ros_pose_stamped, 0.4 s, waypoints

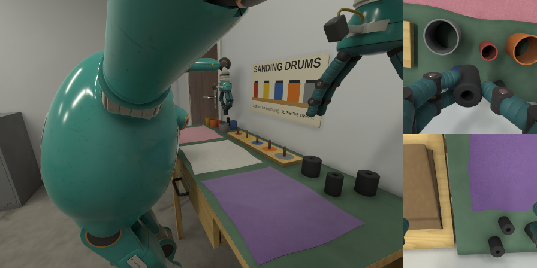R 349 -451 1096, 0 0 -100, 0 100 0, 126, tips 0 -75 146, 12 74 147, -12 74 147. L 520 355 996, 1 -1 -100, -9 100 -1, 21, tips 0 19 145, 12 -18 146, -12 -20 147. Base. Camera 28 -640 1160, 31 91 -28, 94 -33 -5
right_pose: {position: {x: 0.3486, y: -0.4507, z: 1.0960}, orientation: {x: 0.001, y: -1.000, z: -0.001, w: 0.002}}
right_gripper: {position: 0.1261}
right_thumb: {thumb_x: 0.0000, thumb_y: -0.0749, thumb_z: 0.1456}
right_index: {index_x: 0.0115, index_y: 0.0736, index_z: 0.1467}
right_middle: {middle_x: -0.0115, middle_y: 0.0736, middle_z: 0.1467}
left_pose: {position: {x: 0.5198, y: 0.3549, z: 0.9964}, orientation: {x: -0.045, y: 0.999, z: -0.006, w: 0.007}}
left_gripper: {position: 0.0206}
left_thumb: {thumb_x: 0.0000, thumb_y: 0.0192, thumb_z: 0.1451}
left_index: {index_x: 0.0115, index_y: -0.0175, index_z: 0.1456}
left_middle: {middle_x: -0.0115, middle_y: -0.0195, middle_z: 0.1466}
base: {forward: 0.0000, left: 0.0000, turn_left: 0.000}

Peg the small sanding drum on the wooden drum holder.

right_pose: {position: {x: 0.3487, y: -0.4507, z: 1.0960}, orientation: {x: 0.001, y: -1.000, z: -0.001, w: 0.002}}
left_pose: {position: {x: 0.5143, y: 0.2061, z: 0.9961}, orientation: {x: -0.017, y: 1.000, z: -0.018, w: 0.011}}
left_gripper: {position: 0.0054}
left_thumb: {thumb_x: 0.0000, thumb_y: 0.0106, thumb_z: 0.1415}
left_index: {index_x: 0.0115, index_y: -0.0118, index_z: 0.1437}
left_middle: {middle_x: -0.0115, middle_y: -0.0109, middle_z: 0.1441}
